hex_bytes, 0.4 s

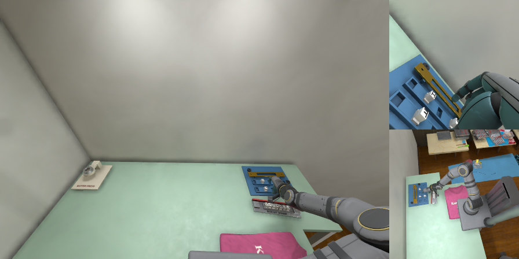R 417 687 430, 15 95 26, 8 -28 96, 34, tips 13 7 105, 13 71 106, 5 36 62. Base. Camera 1577, 0 58 81, 100 0 0

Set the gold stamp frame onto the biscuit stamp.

72FBFDA0F8FB8A476D91F800800800800800800800800800800800800
